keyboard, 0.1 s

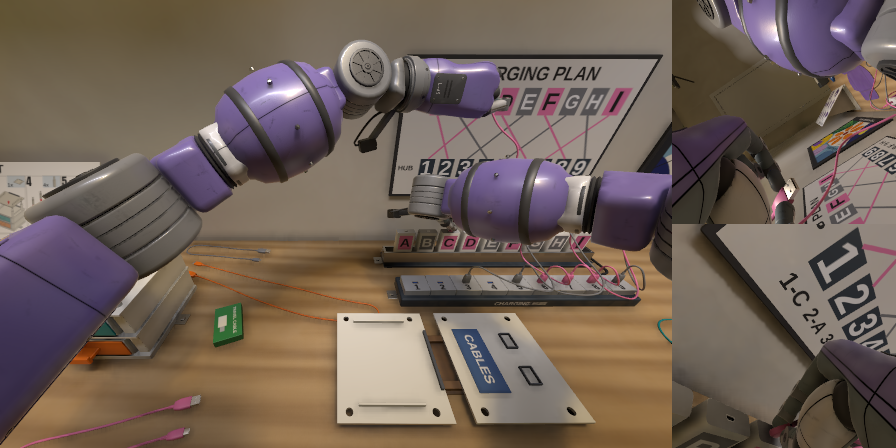R 284 328 501, 47 87 13, 38 -33 86, 0, tips 6 44 121, 16 54 126, 6 45 63, -10 43 56. L 227 40 440, 61 5 79, -79 0 61, 4, tips 18 -33 106, 19 -60 107, 6 -45 63, -10 -43 57. Base. Head 0 33. Camera 441, 0 54 84, 100 0 0

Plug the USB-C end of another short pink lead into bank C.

R> r3 k1 q3 L> x4
